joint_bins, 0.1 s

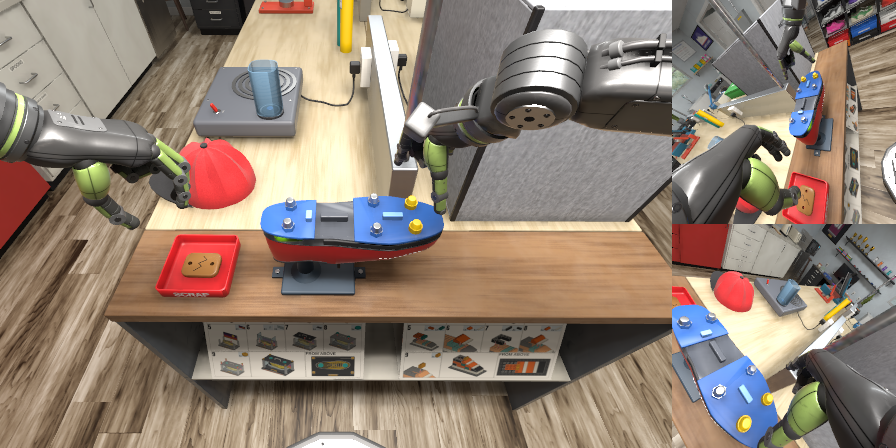R joints 116 47 -108 119 76 -60 55, 468 -122 1049, -1 0 -100, 92 38 -1, 70, tips 15 -12 123, 16 103 125, 6 44 75, -10 40 66, -22 39 60. L joints 109 78 -89 127 105 -65 1, 375 223 1090, 1 -3 -100, -64 76 -3, 44, tips 15 -18 124, 24 -76 126, 6 -77 125, -10 -40 66, -22 -39 59. Torso joints 423. Base. Head 0 50. Camera 99 1 1387, 64 0 -77, 0 -100 0

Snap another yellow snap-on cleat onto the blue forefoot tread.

128 128 129 127 131 129 124 146 128 133 128 128 122 129 128 128 128 128 128 128 128 128 128 128 128 128 128 128 128 128 117 128 128 128 128 128 128 128 128 128 128 128 128 128 128 128 128 128 128 128 128 128
